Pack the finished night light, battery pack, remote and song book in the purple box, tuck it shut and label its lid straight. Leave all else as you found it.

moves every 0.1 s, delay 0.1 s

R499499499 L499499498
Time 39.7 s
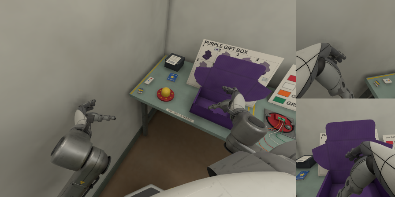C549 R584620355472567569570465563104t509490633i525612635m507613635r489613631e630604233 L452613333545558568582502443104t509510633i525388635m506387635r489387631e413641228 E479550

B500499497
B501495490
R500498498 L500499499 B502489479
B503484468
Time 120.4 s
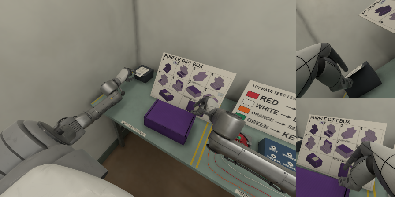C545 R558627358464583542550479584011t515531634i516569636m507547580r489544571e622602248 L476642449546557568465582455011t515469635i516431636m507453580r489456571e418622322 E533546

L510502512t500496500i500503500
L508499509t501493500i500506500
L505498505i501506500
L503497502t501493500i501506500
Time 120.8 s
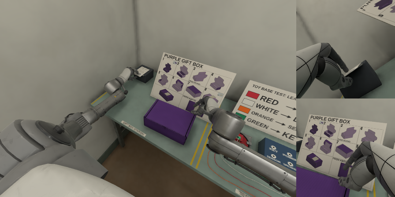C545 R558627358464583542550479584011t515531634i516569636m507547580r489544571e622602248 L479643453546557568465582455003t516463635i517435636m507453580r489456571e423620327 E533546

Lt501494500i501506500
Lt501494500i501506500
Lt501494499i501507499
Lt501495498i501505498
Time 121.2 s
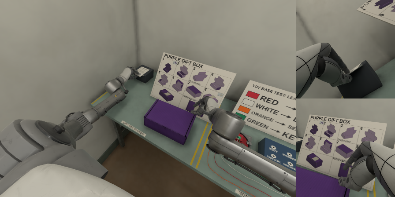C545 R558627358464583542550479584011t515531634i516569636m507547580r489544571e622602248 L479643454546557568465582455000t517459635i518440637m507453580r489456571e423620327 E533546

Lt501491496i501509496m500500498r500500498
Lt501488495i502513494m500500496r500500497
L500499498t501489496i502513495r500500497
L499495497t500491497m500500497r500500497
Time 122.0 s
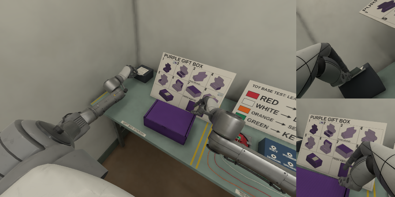C545 R558627357464583542550479584011t515531634i516569636m507547580r489544571e622602248 L478638452546557568465582454000t518455634i518443635m507453573r489456565e421620325 E533546

L489459484t500491497m500500497r500499497
L493472488t500491497m500500497r500499497
L498488495t500491497m500499497
Lt500491497r500499499
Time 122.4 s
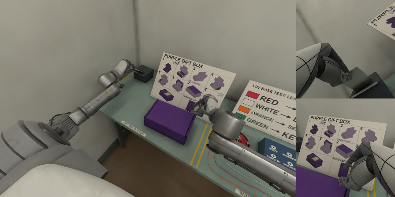C545 R559627358464583542550479584011t515531634i516569636m507547580r489544571e622602249 L475626448545558568465582454000t518455634i518443635m507453569r489454561e411618322 E533546

Lt500491497m500499498
Lt500491497
Lt500491497
L499497498t500491497
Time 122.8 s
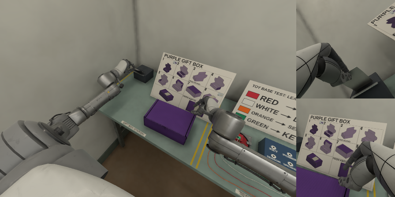C545 R558627358464583542550479584011t515531634i516569636m507547580r489544571e622602248 L475626448546557568465582454000t518455634i518443635m507452567r489454560e411618322 E533546

L499497499t500491497
L500497499t500491497
Lt500491497
Lt500491497
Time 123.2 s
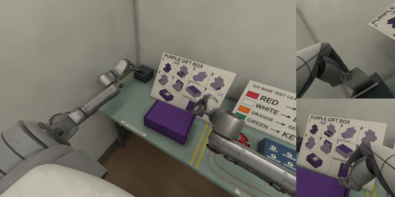C545 R558627358464583542550479584011t515531634i516569636m507547580r489544571e622602248 L474625448546557568465582454000t518455634i518443635m507452567r489454560e411617322 E533546

Lt500491497
L500490496497498502500t499491497
L499475491492496505500t499491497
L499459485489494507500t499491497
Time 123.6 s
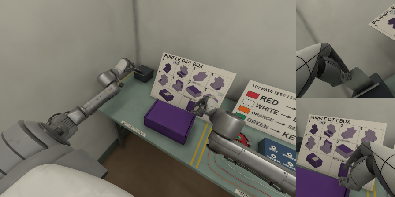C545 R558627358464583542550479584011t515531634i516569636m507547580r489544571e622602248 L474623447544560567464580451000t518455634i518443635m507452567r489454560e410617322 E533546

L499450480488493508500t499491497
L504450474488493508500t499491497
L511455466488493507500t499491497
L517462459489494507500t499491497
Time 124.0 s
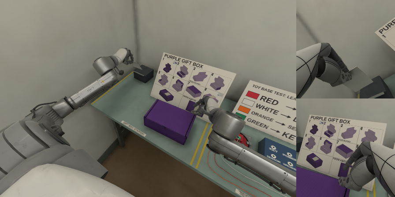C545 R559627358464583542550479584011t515531634i516569636m507547580r489544571e622602248 L475605438530575559462566435000t518455634i518443635m507452567r489454560e399606324 E533546

L521466455490495506500t499491497
L524471453491495505500t499491497
L528475453493495504500t499491497
L533480455494496503500t499491497
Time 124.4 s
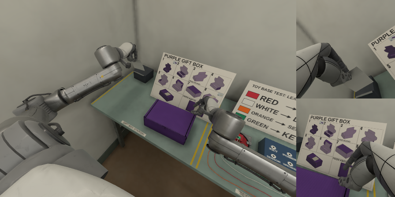C545 R558627358464583542550479584011t515531634i516569636m507547580r489544571e622602248 L484592418519584550464554424000t518455634i518443635m507452567r489454560e396597329 E533546

L538484457496497502500t499491497
L542489458t499491497e532503522
L544494460499499501500t499491497
L545499460501499500500t499491497
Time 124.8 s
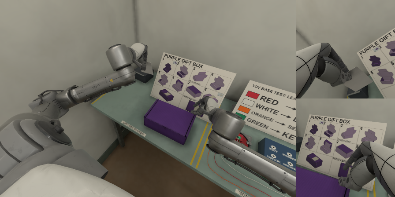C545 R558627358464583542550479584011t515531634i516569636m507547580r489544571e622602248 L500588401515586548466551421000t518455634i518443635m507452567r489454560e407598337 E533546

L544504459503500498500t499491497
L541511457505501497500t499491497i502509497
L536518456506502496500t499491497e531530491
R500499499 L531524455508502496500t499491497e522532482
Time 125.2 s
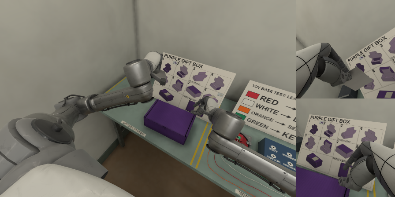C545 R558627358464583542550479584011t515531634i516569636m507547580r489544571e622602248 L514591386518583553468556423000t518455634i518443635m507452567r489454560e419607338 E533546

L526529455510502495500t499491497e513534473
L522533455512503494500t499491496
L518536455513504494500t499491496
L516536457514505494500t499491496e491527460
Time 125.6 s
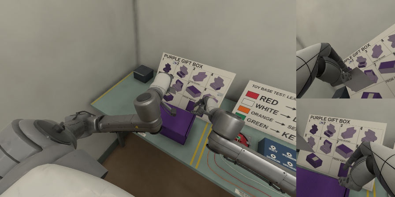C545 R558627358464583542550479584011t515531634i516569636m507547580r489544571e622602249 L525604366527571566471571436000t518455634i519443635m507452567r489454560e425624324 E533546

L515536459514505493500t499491497e489521464
L513534465515505493500t499491497e487514470
L509531474516506493500t499491497e485507479
L505529482512506495500t499491497e486502487
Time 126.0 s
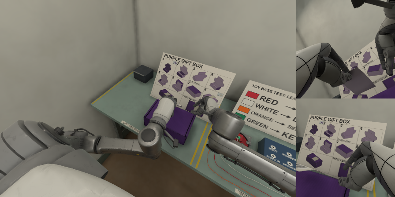C545 R558627358464583542550479584011t515531634i516569636m507547580r489544571e622602249 L530615354535555576475584451000t518455634i519443635m507452567r489454560e422630313 E533546

L499528487506504497500t499491497e488501490
L496526489t499491497e491500491
L494524489t499491497
L495522490t499491497
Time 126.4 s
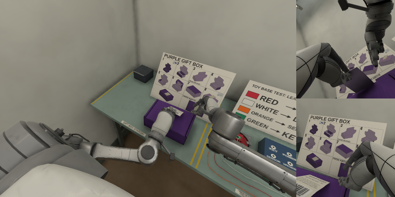C545 R558627358464583542550479584011t515531634i516569636m507547580r489544571e622602249 L530626348541546579477589460000t518455634i519443635m507452567r489454560e416631307 E533546

L495521491500500501500t499491497
L497516494t499491497
Lt499491497
Lt499491497
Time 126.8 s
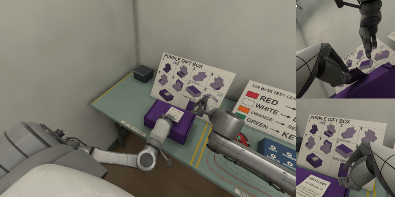C545 R558627358464583542550479584011t515531634i516569636m507547580r489544571e622602249 L528633346540547579476588460000t518455634i519443635m507452567r489454560e415631304 E533546

L500499499t500491497
Lt500491497
Lt500491497
Lt500491497
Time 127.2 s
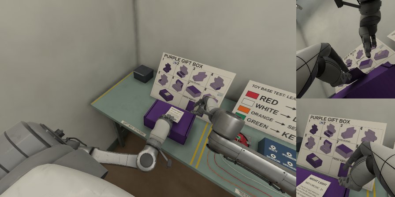C545 R558627358464583542550479584011t515531634i516569636m507547580r489544571e622602249 L528633346540547579476588460000t518455634i519443635m507452567r489454560e415631304 E533546

L500500499t500491497
Lt500491497
L500500499t500491497
Lt500491497
Lt500491497
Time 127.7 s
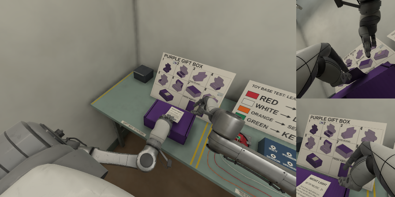C545 R558627358464583542550479584011t515531634i516569636m507547580r489544571e622602249 L528633346540547579476588460000t518455634i519443635m507452567r489454560e415631304 E533546

R498499500 Lt500491497
R490502505 L501499498500499500500t500491497
R480505511 L502499497500497500500t500491497
R474507514e480506520 Lt500491497
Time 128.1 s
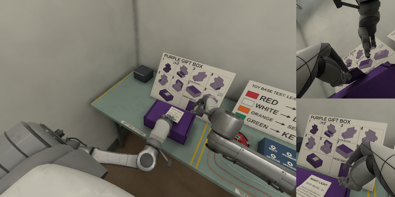C545 R557627359464583542550479584011t515531634i516569636m507547580r489544571e621602250 L528633346540547579476588460000t518455634i519443635m507452567r489454560e415632304 E533546

R474507514 Lt500491497
R475506514 Lt500491497
R476508513 Lt500491497
R484511508 L500501499t500491497
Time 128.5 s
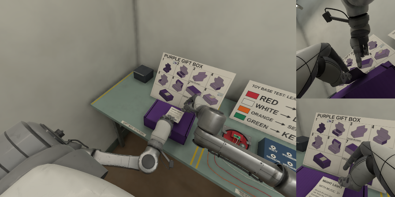C545 R547631365464583542550479584011t515531634i516569636m507547580r489544571e612605258 L529633345538547580477588459000t518455634i519443635m507452567r489454560e417633302 E533546

R493514503e492506502 L500502499t500491497
R499513500 Lt500491497
R500509499 Lt500491497
R500505498 Lt500491497
